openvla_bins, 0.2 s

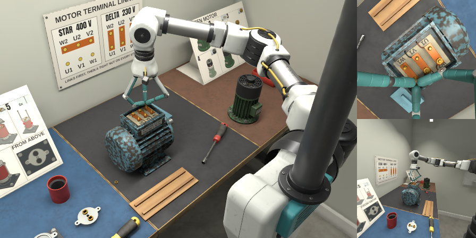R -114 -35 1188, -5 76 65, -91 -30 28, 4, tips 0 -8 165, 7 4 167, -7 3 166. Base. Camera 947, 5 -76 -65

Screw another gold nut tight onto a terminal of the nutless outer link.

129 129 130 128 128 128 0 128 128 128 128 128 128 128 128 128 128 128 128
